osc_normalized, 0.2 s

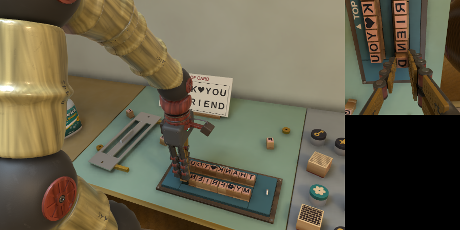R 346 -104 63, -1 1 -100, -95 32 1, 21. Base. Camera -248 -199 675, 81 14 -57, 10 -99 -11

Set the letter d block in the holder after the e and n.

[0.003, 0.002, -0.005, 0.000, 0.000, 0.000, 0.72, 0.000, 0.000, 0.000]
